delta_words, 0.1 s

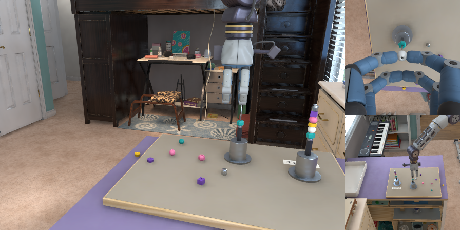R 147 172 635, 0 100 0, -20 0 -98, 10, tips 18 -13 130, 18 13 130, -18 5 130, -18 -6 130. Base. Camera 334, 0 30 95, 100 0 0

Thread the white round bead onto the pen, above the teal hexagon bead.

R down 6 close 10t500506497i500491496m500492496r500508496 B500500500
